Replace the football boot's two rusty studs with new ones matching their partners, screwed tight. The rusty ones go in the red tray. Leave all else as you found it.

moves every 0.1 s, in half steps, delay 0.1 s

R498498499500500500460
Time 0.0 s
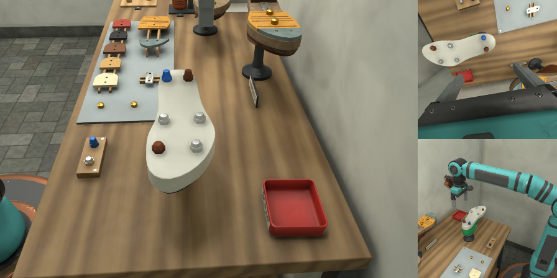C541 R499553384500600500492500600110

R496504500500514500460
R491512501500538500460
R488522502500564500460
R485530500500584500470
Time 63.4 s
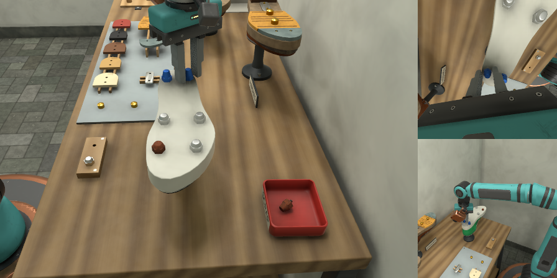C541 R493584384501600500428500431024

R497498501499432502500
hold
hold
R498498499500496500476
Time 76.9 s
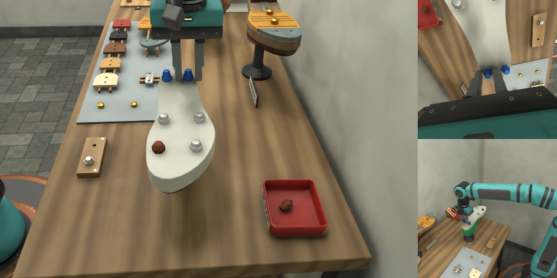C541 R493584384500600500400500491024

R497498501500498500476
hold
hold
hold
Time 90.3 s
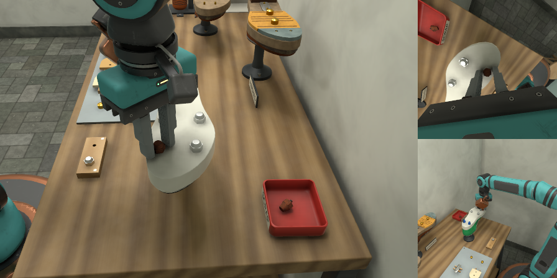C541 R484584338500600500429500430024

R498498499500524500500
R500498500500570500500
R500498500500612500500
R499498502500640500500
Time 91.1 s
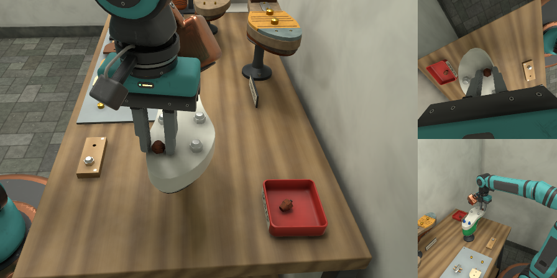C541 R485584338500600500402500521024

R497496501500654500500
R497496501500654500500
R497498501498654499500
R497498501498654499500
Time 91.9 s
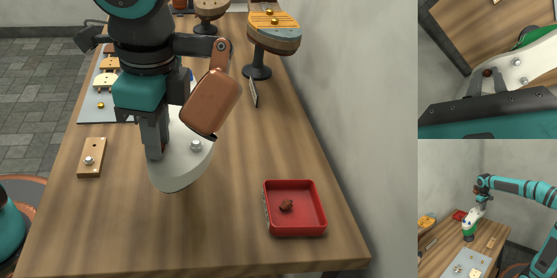C541 R484584338500600500531500595024

R500498500500652500500
R499498502500652500500
R497498501500652500500
R497498501500654500500
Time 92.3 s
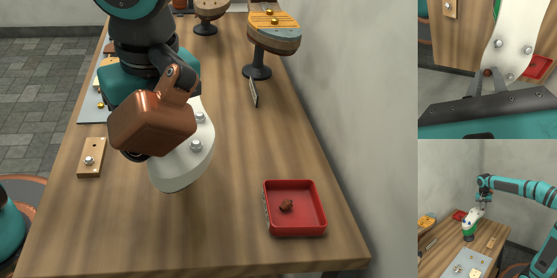C541 R485584338500600500591500541024

R497498501500654500500
R498498499500654500500
R497498501500654500500
R500498500500654500500
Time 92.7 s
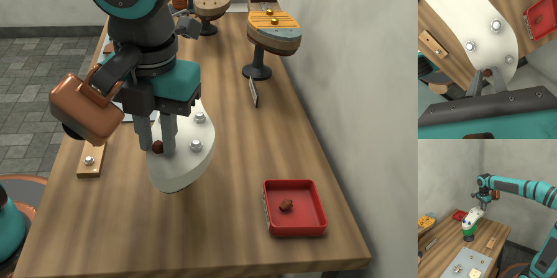C541 R484584338500600500592500460024

R499498502500642500500
R499498502500620500500
R497498501500588500500
hold
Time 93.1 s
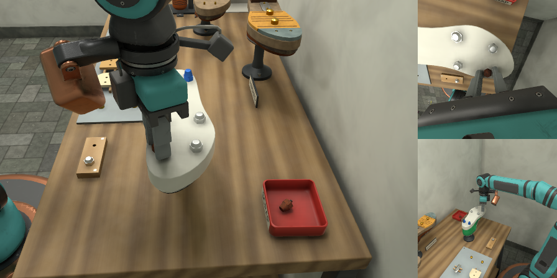C541 R485584338500600500540500408024

R498498499500524500500
hold
R498496499500502500476
hold
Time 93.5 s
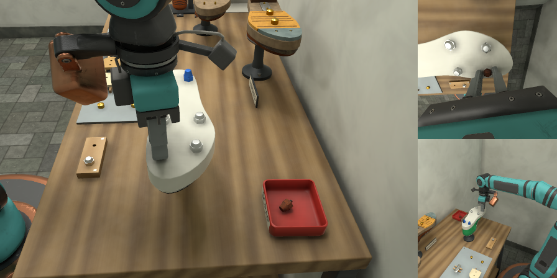C541 R485584338500600500525500403024

hold
hold
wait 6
R497496501500454500500
R497496501500406500500
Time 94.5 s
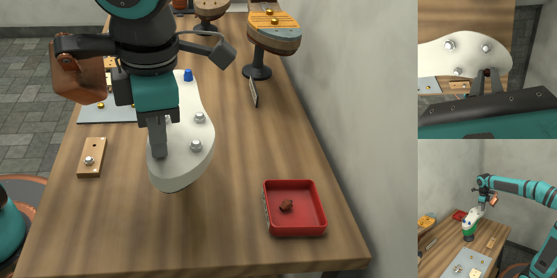C541 R485584338500600500525500403015

R497496501500368500500
R497496501500352500500
R497496501500348500500
R497496501500346500500
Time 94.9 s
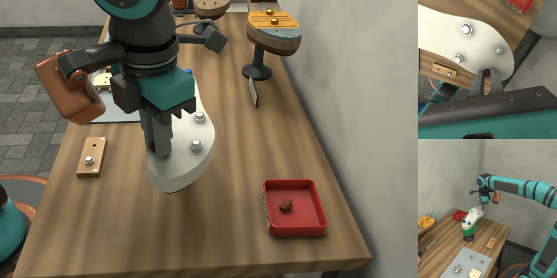C541 R485584338500600500574500432015

R497496501500346500500
R497496501500346500500
R497496501500346500500
R497496501500346500500
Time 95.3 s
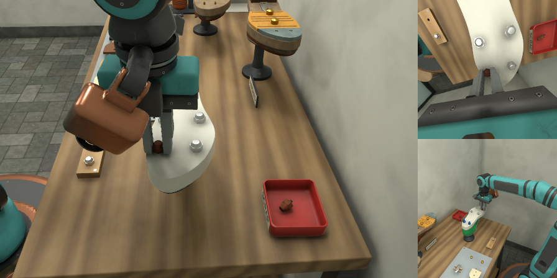C541 R485584338500600500600500509015

R497496501500346500500
R497496501500348500500
R497496501500348500500
R497496501500346500500
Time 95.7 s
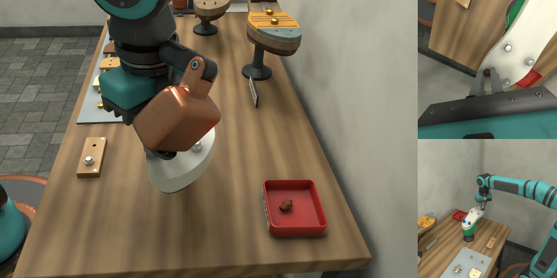C541 R485584338500600500560500580015

R497496501500346500500
R497496501500346500500
R497496501500346500500
R497496501500346500500
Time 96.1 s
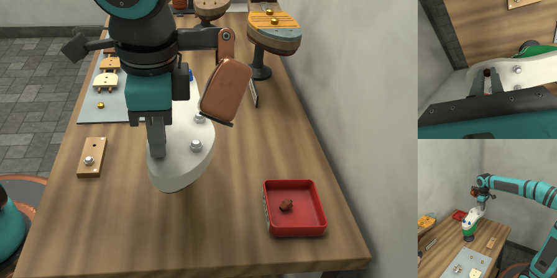C541 R485584338500600500481500598015

R497496501500346500500
R497496501499346502500
R497496501499346502500
R497496501499346502500
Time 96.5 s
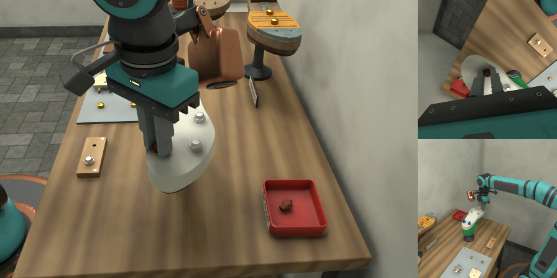C541 R485584338500600500414500552015

R497496501500346500500
R497496501500350500500
R497496501500368500500
R497496501499394502510
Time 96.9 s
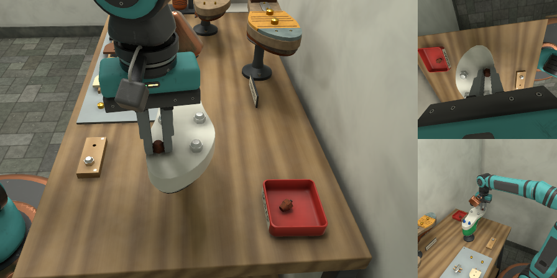C541 R485584338500600500404500471015

R497496501500432500509
hold
hold
hold
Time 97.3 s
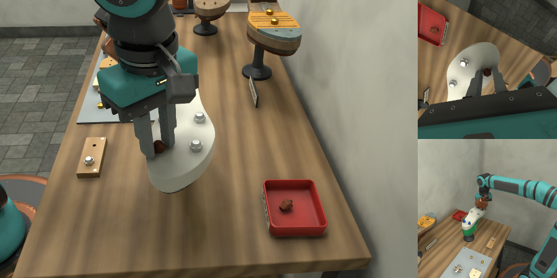C541 R484584338500600500428500431024

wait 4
R497500501
hold
hold
hold
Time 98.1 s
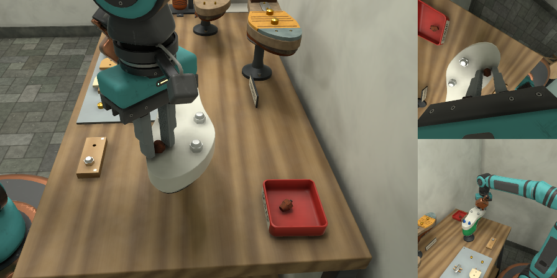C541 R484584338500600500429500430024

R500498500498546499500
R500498500500592500500
R500496500500632500500
R497496501500646500500
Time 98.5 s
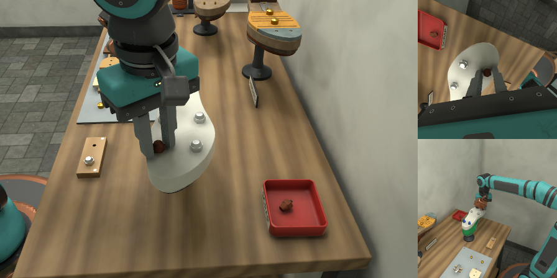C541 R484584338500600500422500437024

R497496501500652500500
R497498501500654500500
R498498499501654498500
R498498499499654497500
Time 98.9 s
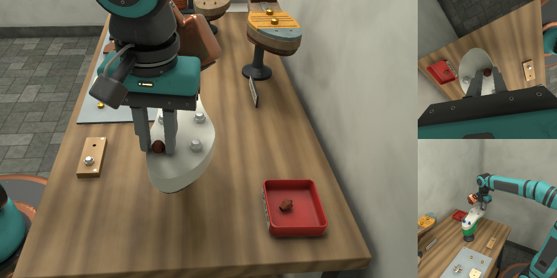C541 R485584338500600500402500521024

R497498501499654497500
R497498501498654499500
R497498501500654500500
R497498501501654498500
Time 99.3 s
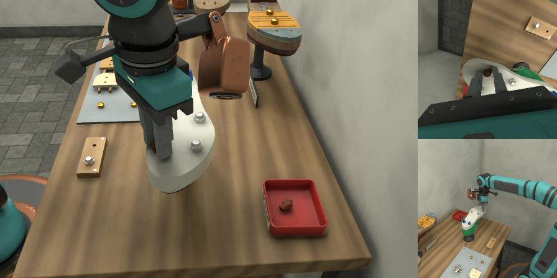C541 R485584338500600500450500587024

R497498501501654498500
R497498501501652498500
R499498502500652500500
R500498500500654500500
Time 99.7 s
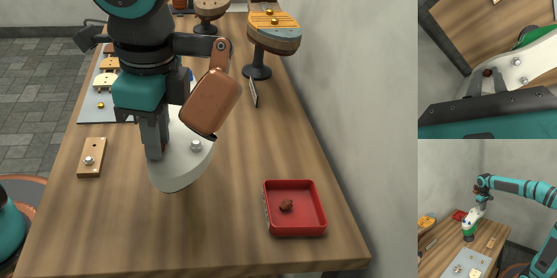C541 R484584338500600500531500595024

R500498500500654500500
R498498499500654500500
R497498501500654500500
R497498501500654500500
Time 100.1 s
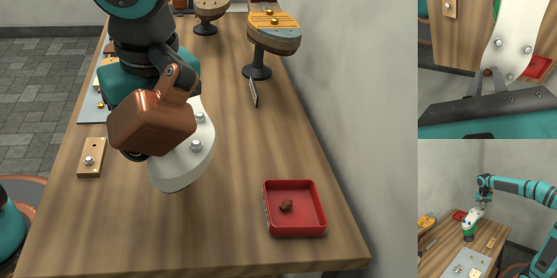C541 R485584338500600500586500550024

R497498501500654500500
R499498502500654500500
R499498502500654500500
R499498502500650500500
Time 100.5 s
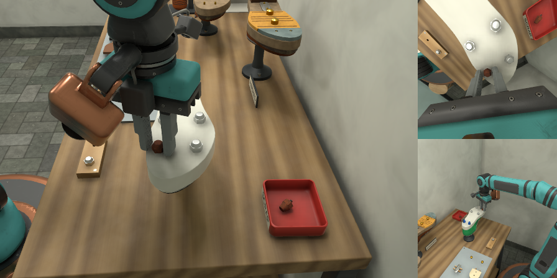C541 R484584338500600500595500470024

R498498499500630500500
R498498499500606500500
R498498499500568500500
hold
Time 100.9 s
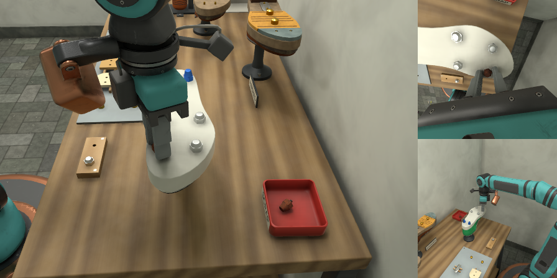C541 R485584338500600500540500408024

hold
R497496501500504500476
hold
hold
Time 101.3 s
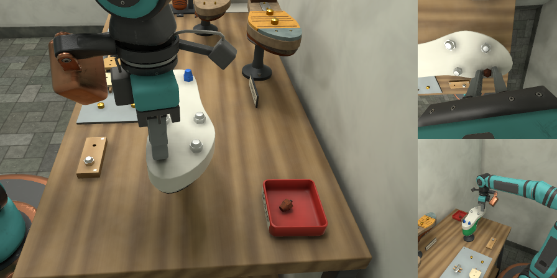C541 R485584338500600500525500403023

hold
hold
hold
R497498501500454500500
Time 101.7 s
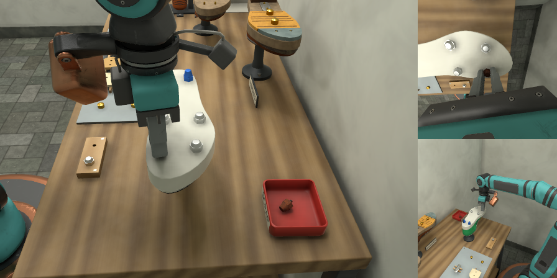C541 R485584338500600500525500403015

R497498501500406500500
R497498501500368500500
R497498501500352500500
R497498501500348500500
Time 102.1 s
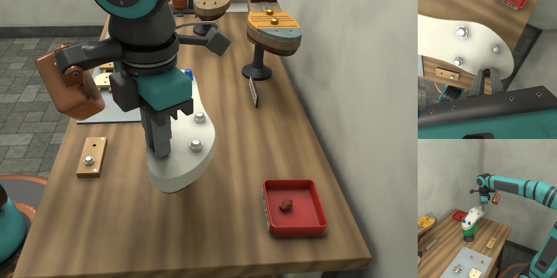C541 R485584338500600500566500425015

R497498501500346500500
R497498501500346500500
R497498501500346500500
R497498501500346500500
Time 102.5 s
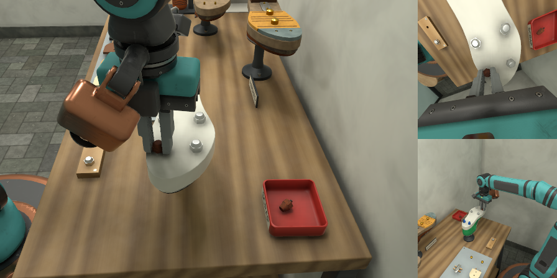C541 R485584338500600500600500499015

R497498501500346500500
R497498501498346499500
R497498501498348499500
R497498501500348500500
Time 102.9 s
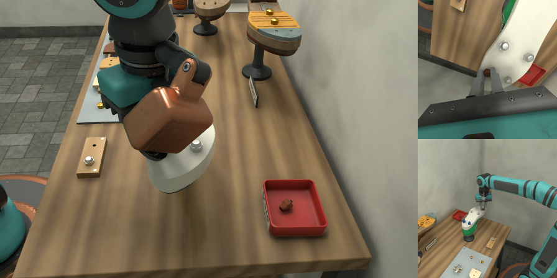C541 R485584338500600500568500573015

R497498501499346502500
R497498501499346502500
R497498501500346500500
R497498501500346500500
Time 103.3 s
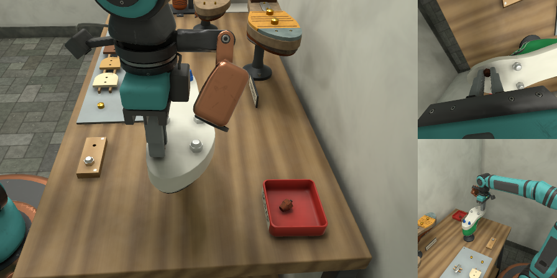C541 R485584338500600500491500600015

R497498501500346500500
R497498501499346502500
R497498501499346502500
R497498501499346502500
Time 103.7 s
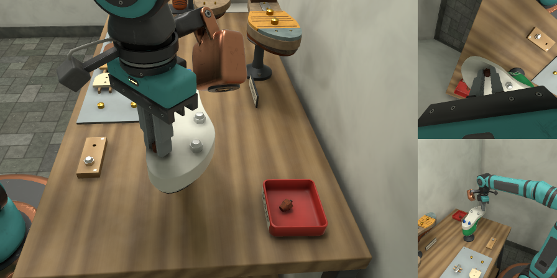C541 R485584338500600500427500568015

R497498501500346500500
R497498501500346500500
R497498501500350500500
R497498501499368502500
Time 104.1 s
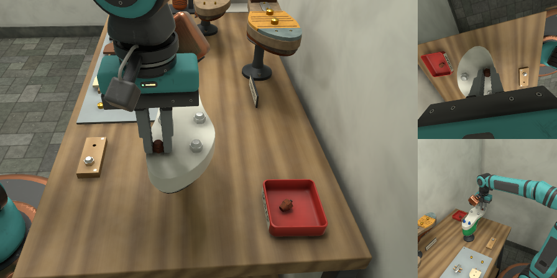C541 R485584338501600500402501481015

R497498501499394502510
R497498501499432502509
hold
hold
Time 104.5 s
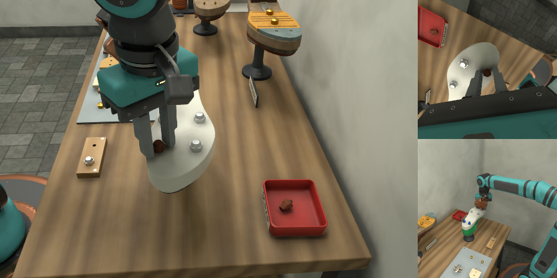C541 R484584338500600500427500432024

hold
hold
hold
R498498499499546497500
R498498499499592497500
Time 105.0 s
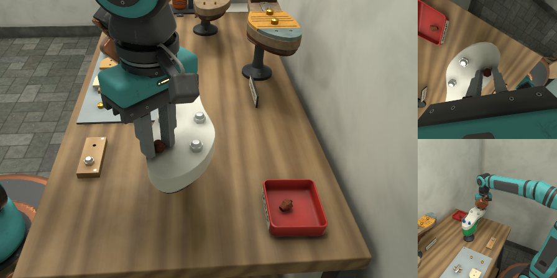C541 R484584338500600500429500430024

R497496501501632498500
R499496502501648498500
R499498502500652500500
R499498502500654500500
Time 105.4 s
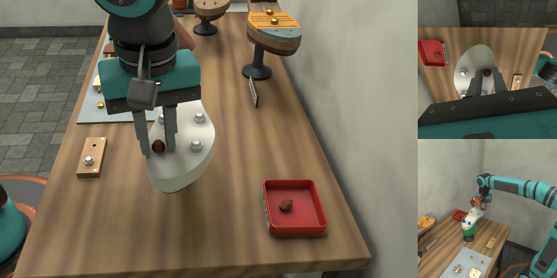C541 R484584338500600500402500479024

R497498501500654500500
R498498499501654498500
R498498499501654498500
R498498499499654497500
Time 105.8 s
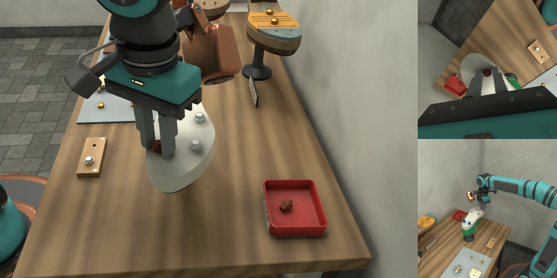C541 R485584338500600500419500559024

R497498501498654499500
R497498501498652499500
R497498501500652500500
R497498501501654498500
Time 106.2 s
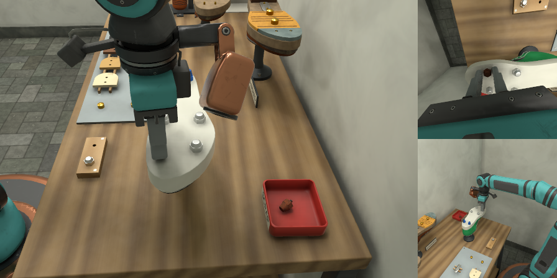C541 R485584338500600500490500599024

R497498501501654498500
R499496502501654498500
R499496502500654500500
R500498500500654500500
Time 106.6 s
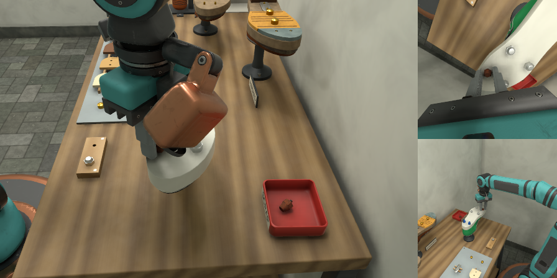C541 R484584338500600500567500575024

R498498499500654500500
R497498501500654500500
R497498501500654500500
R497498501500652500500
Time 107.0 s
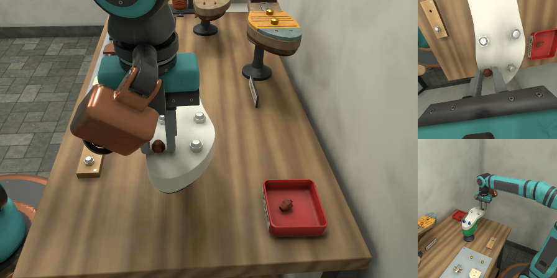C541 R485584338500600500600500500024

R497498501500652500500
R497498501500650500500
R499498502500632500500
R500498500500606500500
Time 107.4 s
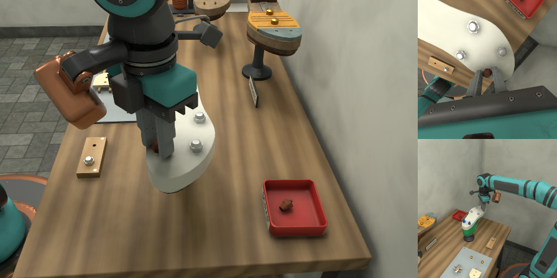C541 R484584338500600500568500427024

R500498500500568500500
hold
hold
R497498501500504500476
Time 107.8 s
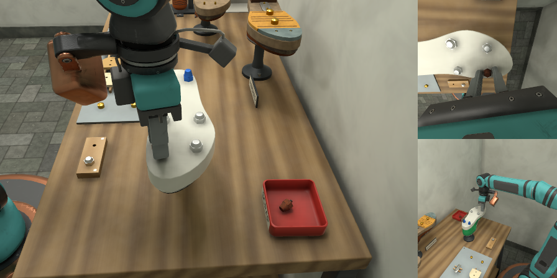C541 R485584338500600499527500404024

hold
hold
hold
hold
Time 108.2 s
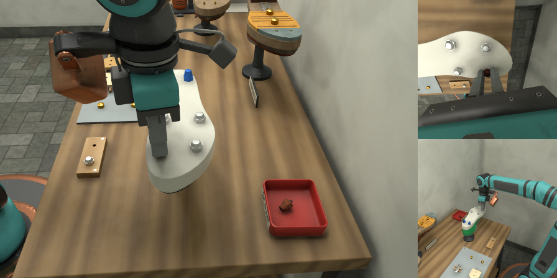C541 R485584338500600499525500403015

hold
R497498501500454500500
R497498501500408500500
R497498501500368500500
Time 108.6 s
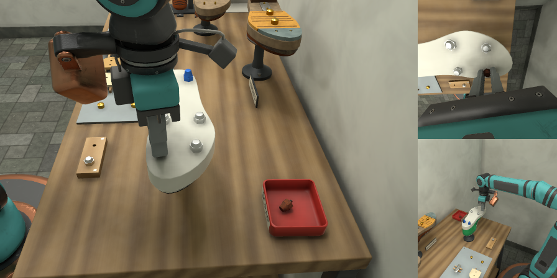C541 R485584338500600500529500404015

R497498501500352500500
R497498501500348500500
R497498501500346500500
R497498501500346500500
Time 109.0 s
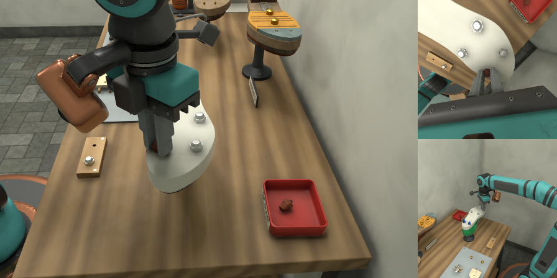C541 R485584338500600500586500449015

R497498501500346500500
R497498501500346500500
R497498501500346500500
R497498501500346500500
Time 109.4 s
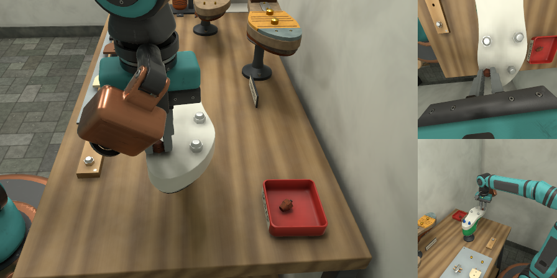C541 R485584338500600500596500530015

R497498501500346500500
R497498501500348500500
R497498501500348500500
R497498501500346500500
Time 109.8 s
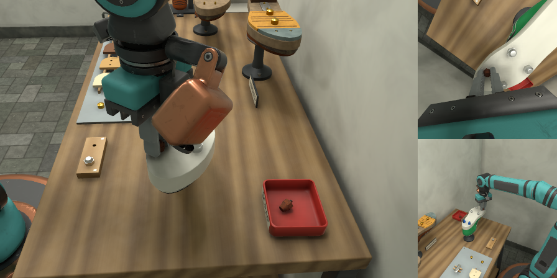C541 R485584338500600500542500591015

R497498501500346500500
R497498501499346502500
R497498501499346502500
R497498501499346502500
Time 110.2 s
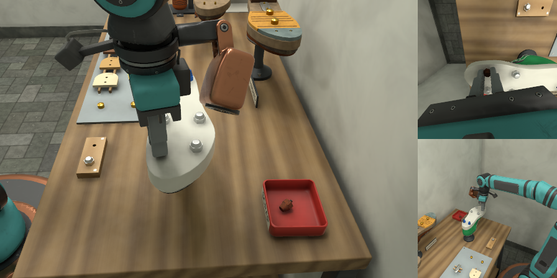C541 R485584338500600500461500592015

R497498501500346500500
R497498501500346500500
R497498501500346500500
R497498501499346502500
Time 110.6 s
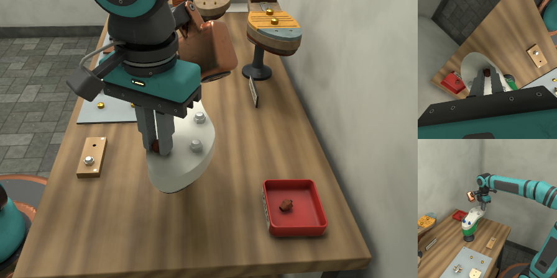C541 R485584338500600500406500533015

R497498501499350502500
R497498501499368502500
R497498501500394500510
R497498501500432500509
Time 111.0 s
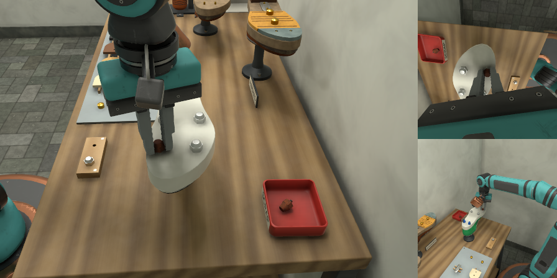C541 R485584338500600500411500454015

R497498501500464500500
hold
hold
hold
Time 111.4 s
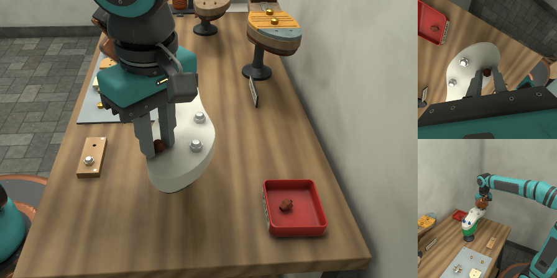C541 R484584338500600500429500430024

hold
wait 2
R500498500500536500500
R500498500500576500500
R500496500500614500500
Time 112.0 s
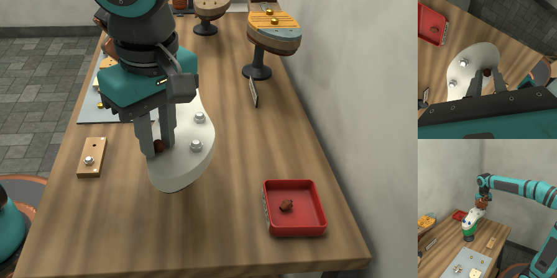C541 R485584338500600500424500435024

R497496501500636500500
R497496501501646498500
R497498501499652497500
R497498501499654497500
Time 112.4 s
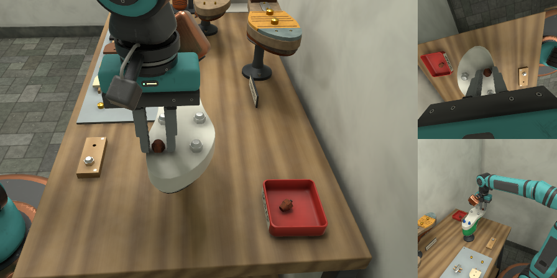C541 R485584338500600500400500491024

R497498501500654500500
R497498501501654498500
R498498499501654498500
R498498499501654498500
